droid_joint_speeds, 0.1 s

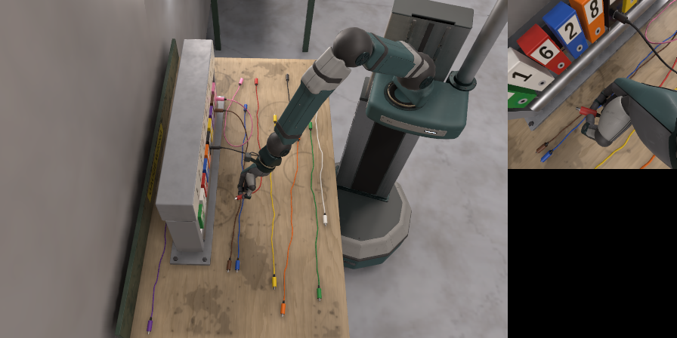R joints 45 48 106 -3 111, 505 -415 97, 81 -2 -58, -50 -56 -67, 2, tips 18 34 107, 18 57 109, 6 45 63. Torso joints 703. Base. Camera 1139 -164 1340, -51 -17 -84, -32 95 0

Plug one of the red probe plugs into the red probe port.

[0.05, 0.00, -0.16, 0.35, 0.63, 1.00, 0.000, 0.000, 0.000, 0.000, 0.000, 0.000, 0.000, 0.000, 0.000, 0.000, 0.000, 0.000, 0.00]
